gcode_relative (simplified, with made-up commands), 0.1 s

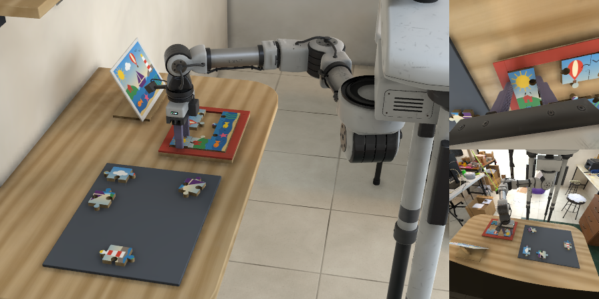R 702 -272 32, 0 1 -100, -5 -100 -1, 48. Base. Camera 312 1278 1030, 15 -83 -54, -99 -17 -2

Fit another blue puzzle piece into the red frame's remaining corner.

G91 G1 X0.0 Y0.0 Z0.0 A0.0 B0.0 C0.0 S38.2
